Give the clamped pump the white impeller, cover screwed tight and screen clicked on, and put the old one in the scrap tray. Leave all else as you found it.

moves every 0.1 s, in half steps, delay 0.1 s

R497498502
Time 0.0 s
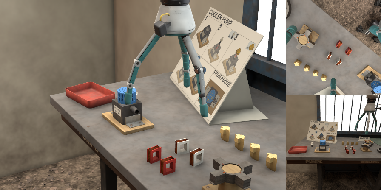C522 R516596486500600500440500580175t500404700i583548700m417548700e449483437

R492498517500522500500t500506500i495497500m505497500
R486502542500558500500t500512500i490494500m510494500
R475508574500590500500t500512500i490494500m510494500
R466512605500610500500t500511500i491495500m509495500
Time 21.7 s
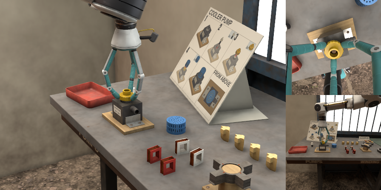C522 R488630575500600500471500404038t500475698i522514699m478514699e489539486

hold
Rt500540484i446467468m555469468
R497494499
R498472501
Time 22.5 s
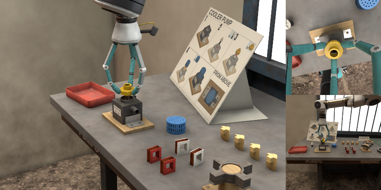C522 R490624575500600500474500403038t500475698i523513699m478514699e489536485

R611478566500512500500
R615510566500512500500
R606540562499514498500
R579578545499514498500
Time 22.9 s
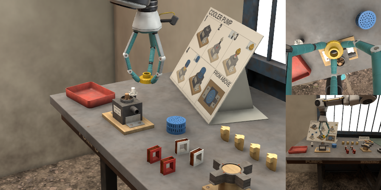C522 R508621586499600500468500405038t500475698i523513699m478514699e493536498

R551608530501514497500i445469467m554468467e496544551
R523624514501514497500
R508624505501514497500
R500602500
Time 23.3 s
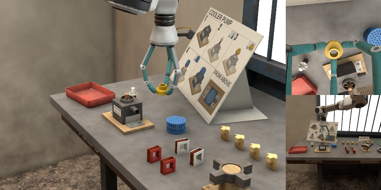C522 R516637591499600499461499408038t500475698i522514699m478514699e492543506

R497574499501508497500
R497542499
hold
Rt500539485i446468467m555469467
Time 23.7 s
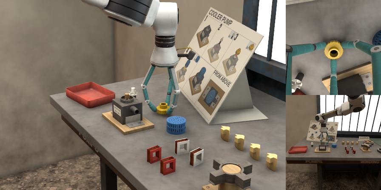C522 R517648591500600499457499409038t500475698i522514699m478514699e490547508

R496500500502500499500
hold
R497498499
Rt500530490i457475479m543475479
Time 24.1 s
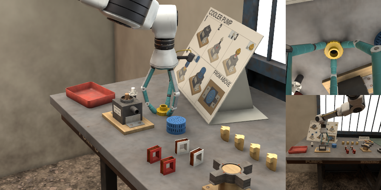C522 R516649591500600500457500410038t500475698i522514699m478514699e490548507

Rt500510497i484491495m516491495
Rt500499500i501500500m499500500
Rt500499500i501501500m499501500
Rt500499500i501501500m499501500
Rt500499500i501501500m499501500
R498494501t500496500i503501500m497502500
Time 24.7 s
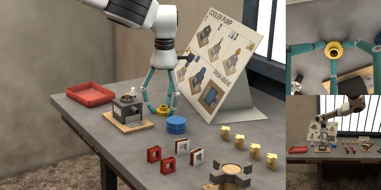C522 R517649591500600500457500410045t500472698i525515699m475515699e490548507

R497472502i503501500
R497444502i503501500m497501500
R496408500t500499501i502501500
R495382499t500498501
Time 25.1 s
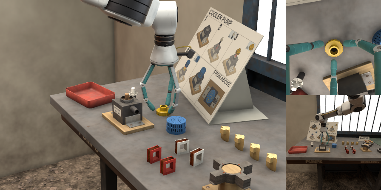C522 R516645591500600500457500410051t500469698i528516699m472517699e491547507

R485368491t500498501m499500500
R466370483
R437396466e503452444
R409426450
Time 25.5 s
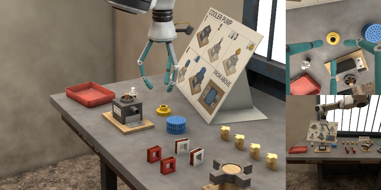C522 R514626589501600501457501410054t500467699i529517699m471517699e492539502

R389460437
R380482435
R390504438
R407518451
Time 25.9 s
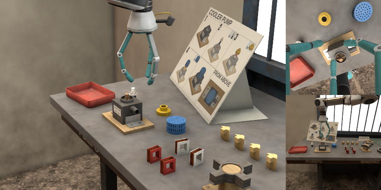C522 R498619580501600501457501410054t500467699i529517699m471517699e491535491

R438520468
hold
R485504495
hold
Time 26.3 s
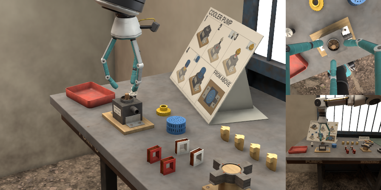C522 R489622575501600500457501410054t500467699i529517699m471517699e489536485

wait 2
R497506499t500502500i498499500m502499500
R497514499t500507500i493496500m507496500
R497526499t500511500i490494500m510494500
R497530502t500502500i499499500m501500500
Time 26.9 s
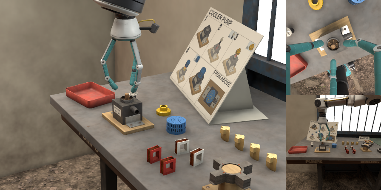C522 R489623575500600500457500410048t500469699i526516699m473516699e489537484

R497530502t500511497i486492496m514492496
R497524502t500501500i498499500m501499500
R497516499t500502501i498498501m502498501
Rt500502500i496497500m504497500
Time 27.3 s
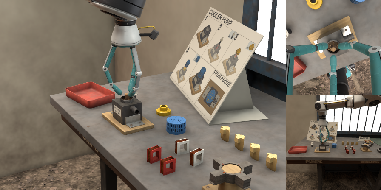C522 R489628575500600500457500410023t500480697i515509697m485509697e489539485

Rt500522493i473484489m527484489
Rt500502500i497499500m503499500
Rt500494503i510506503m491506503
Rt500492503i513508504m488507504
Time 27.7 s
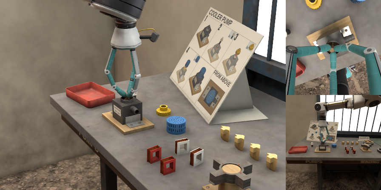C522 R489629575500600500457500410011t500485697i509505697m491505697e488539485

Ri508504502m493504502
Rt500502500i498499500m502499500
Rt500505500i495497500
Rt500505500m505497500
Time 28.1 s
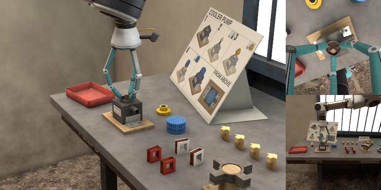C522 R489629575500600500457500410026t500481699i517510700m483510700e488539485

Rt500505500i496497500m504498500
Rt500505500i495497500m504498500
Rt500505500i495497500m504497500
Rt500505500i495498500m504497500
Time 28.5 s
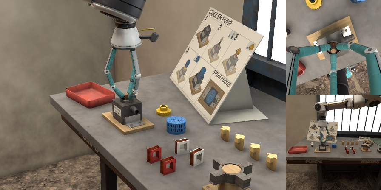C522 R489629575500600500457500410015t500487699i512507700m488507699e488539485

Rt500505500i495498500m504497500
Rt500501499i498499499m502499499
Rt500505498i493496497m507496497
Rt500509496i488493494m512493494
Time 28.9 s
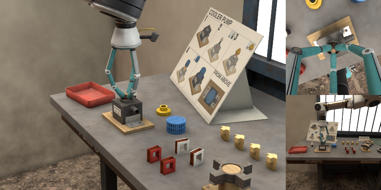C522 R489629575500600500457500410009t500489700i509505700m490506700e488539485

Rt500511496i486492494m515492494
R497492502m514492494
R497468502
R495440503i487492494
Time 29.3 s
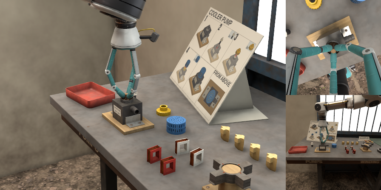C522 R489628575500600500457500410007t500491699i508505699m491506699e488539485

R485412518
R469402538
R447420570e524482565
R428452598498500501500
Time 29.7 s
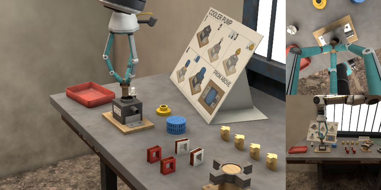C522 R486617578501600501457501410007t500491699i508505699m491506699e490536486

R417478617
R411492622
R408496626
R407502625
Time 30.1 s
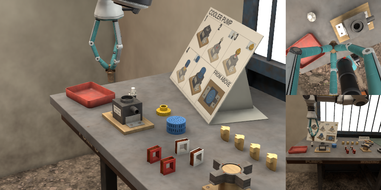C522 R474613595500600500457500410007t500491699i508505699m491506699e493537504

R411522620
R419548606
R441574576
R463586546
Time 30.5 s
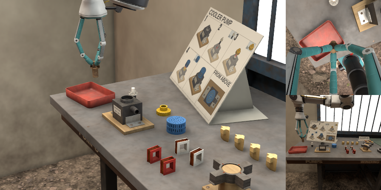C522 R461617613500600499457499410007t500491699i508505699m491506699e492542525

R482570520
hold
hold
hold
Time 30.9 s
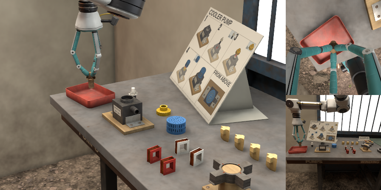C522 R458628617500600499457499410007t500491699i508505699m491506699e488549531

R497500502502500499500
R497498502
hold
R497502499
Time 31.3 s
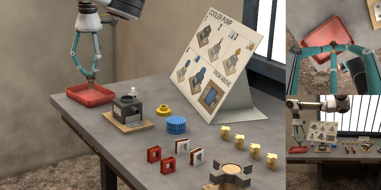C522 R458628617500600500457500410007t500491699i508505699m491506699e488549531

R497522499
R497546499
R498558501
R498554501
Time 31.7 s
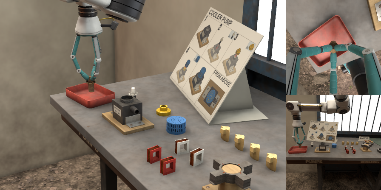C522 R458632617500600500457500410007t500491699i508505699m491506699e488550531

R496536500
hold
R497506499
Rm513491494
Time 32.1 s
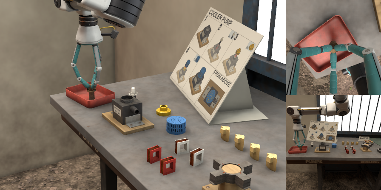C522 R458638617500600500457500410007t500491699i508505699m491506699e486554531

hold
hold
Rt500508497i490494496m510493496
Rt500503499i497498499m504498499
Rt500499500i501500500m500501500
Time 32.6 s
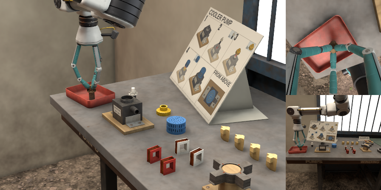C522 R458638617500600500457500410007t500491699i508505699m490505699e486554531

Rt500499500i501501500m499501500
Rt500498500i501501500m498501500
R497494502t500498500i502501500m498501500
R498474501t500494500i505503500m495502500
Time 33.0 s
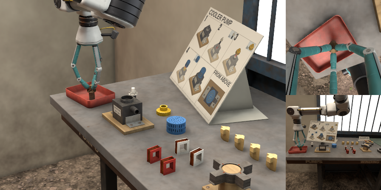C522 R458638617500600500457500410011t500489699i510506699m489507699e486554531

R503448501t500493500i507504500m495503500
R528428497t500494500
R559424492m498502500
R593442488
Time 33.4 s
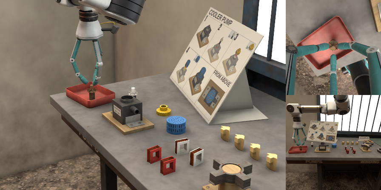C522 R460631617500600500457500410025t500481699i517510699m483510700e489549530

R616466483t500499500i501500500
R630486482
R632498482
R613516485
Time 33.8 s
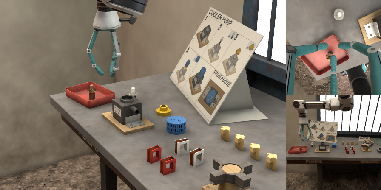C522 R475626615500600500457500410027t500480699i517510699m483510700e491545525

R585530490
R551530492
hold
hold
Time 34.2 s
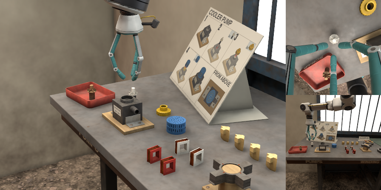C522 R491630613500600500457500410028t500479699i518510699m483510700e491544522

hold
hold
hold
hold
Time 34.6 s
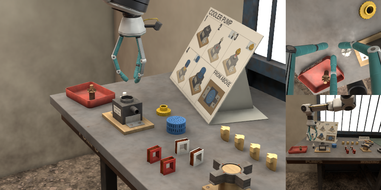C522 R492630613500600500457500410028t500479699i518510699m483510700e491544522

R484498482e503494482
R473500463
R459510441
R454524432
